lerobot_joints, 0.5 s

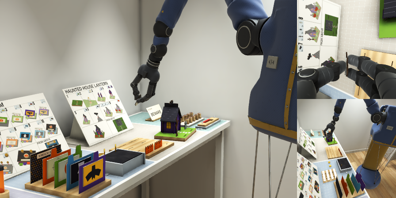R joints 1 141 -63 132 -14 -14 -21, 316 -817 205, 21 -39 -89, -58 68 -44, 0, tips 0 -11 176, 15 10 177, -15 9 178. Torso joints 714. Base. Camera 1143 1126 551, -41 -90 -17, -91 41 0
{"j1.pos": 1.0, "j2.pos": 141.1, "j3.pos": -62.5, "j4.pos": 131.5, "j5.pos": -13.6, "j6.pos": -13.8, "j7.pos": -21.2, "grip.pos": 0, "thumb_x.pos": 0.0, "thumb_y.pos": -11.0, "thumb_z.pos": 175.8, "index_x.pos": 15.2, "index_y.pos": 9.8, "index_z.pos": 177.3, "middle_x.pos": -15.2, "middle_y.pos": 9.0, "middle_z.pos": 177.8, "t1.pos": 714.4, "forward.pos": 0.0, "left.pos": 0.0, "turn_left.pos": 0.0}

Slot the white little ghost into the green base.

{"j1.pos": 2.0, "j2.pos": 141.9, "j3.pos": -72.8, "j4.pos": 126.0, "j5.pos": -10.1, "j6.pos": -20.1, "j7.pos": -31.7, "grip.pos": 0, "thumb_x.pos": 0.0, "thumb_y.pos": -0.2, "thumb_z.pos": 170.7, "index_x.pos": 15.2, "index_y.pos": 2.4, "index_z.pos": 174.1, "middle_x.pos": -15.2, "middle_y.pos": -0.3, "middle_z.pos": 173.9, "t1.pos": 714.4, "forward.pos": 0.0, "left.pos": 0.1, "turn_left.pos": 0.0}
